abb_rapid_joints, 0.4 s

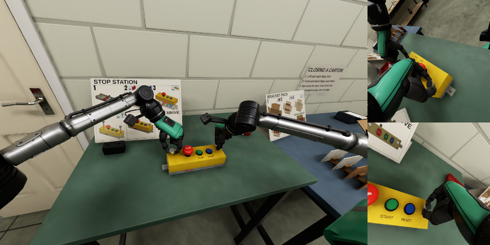R joints 82 86 -71 133 56 -80 72, 450 -317 956, 0 0 -100, 92 -39 0, 7, tips 16 32 124, 15 63 125, 6 45 63, -10 42 56, -22 41 51. L joints 94 4 -80 62 114 -81 -67, 476 -128 957, 1 0 -100, 55 83 1, 6, tips 17 -32 124, 15 -62 125, 7 -44 63, -10 -41 57, -22 -41 51. Torso joints 224. Base. Camera 153 -32 1296, 78 -33 -53, -36 -93 5
T_ROB_R: MoveAbsJ [81.8,85.8,-70.9,132.8,55.9,-80.0,72.1], vmax, fine, tool0;
T_ROB_R: g_MoveTo 6.7;
T_ROB_R: Set_thumb [15.7,32.0,123.9];
T_ROB_R: Set_index [15.3,62.6,124.9];
T_ROB_R: Set_middle [6.4,44.7,63.0];
T_ROB_R: Set_ring [-10.0,41.7,56.4];
T_ROB_R: Set_little [-21.8,41.4,51.2];
T_ROB_L: MoveAbsJ [93.7,3.6,-80.0,62.3,114.4,-80.8,-66.7], vmax, fine, tool0;
T_ROB_L: g_MoveTo 6.4;
T_ROB_L: Set_thumb [17.3,-31.6,124.0];
T_ROB_L: Set_index [15.4,-62.1,124.9];
T_ROB_L: Set_middle [6.5,-44.0,63.3];
T_ROB_L: Set_ring [-9.8,-41.5,56.7];
T_ROB_L: Set_little [-21.9,-41.5,51.1];
Set_torso [224.2];
Set_base [0.0,0.0,0.0];

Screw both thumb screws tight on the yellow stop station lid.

T_ROB_R: MoveAbsJ [87.3,81.5,-76.3,131.9,53.8,-88.8,83.0], vmax, fine, tool0;
T_ROB_R: g_MoveTo 6.1;
T_ROB_R: Set_thumb [16.3,31.0,124.1];
T_ROB_R: Set_index [15.4,63.6,124.7];
T_ROB_R: Set_middle [6.3,44.3,63.7];
T_ROB_R: Set_ring [-9.3,41.0,57.0];
T_ROB_R: Set_little [-21.3,41.0,51.5];
T_ROB_L: MoveAbsJ [96.2,-1.4,-83.2,53.4,120.2,-86.9,-79.1], vmax, fine, tool0;
T_ROB_L: g_MoveTo 5.3;
T_ROB_L: Set_thumb [16.7,-31.1,124.0];
T_ROB_L: Set_index [15.3,-63.3,124.9];
T_ROB_L: Set_ring [-9.8,-40.8,57.4];
T_ROB_L: Set_little [-21.4,-41.1,51.2];
Set_base [0.1,-0.1,0.0];
